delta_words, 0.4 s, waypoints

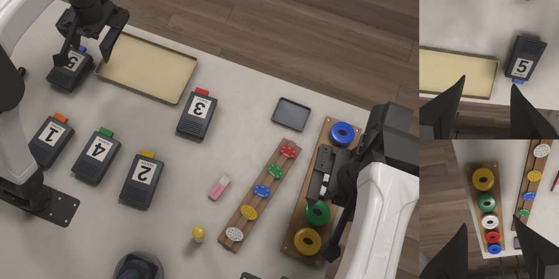R 224 712 114, -2 100 3, -95 -3 32, 75. L -272 752 481, -3 100 3, -91 -3 41, 75. Camera 881, 0 94 34, 100 0 0

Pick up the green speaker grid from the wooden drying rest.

R right 2 away 2 tipaway 2 ccw 1 close 27 L right 8 down 1 near 6 close 19
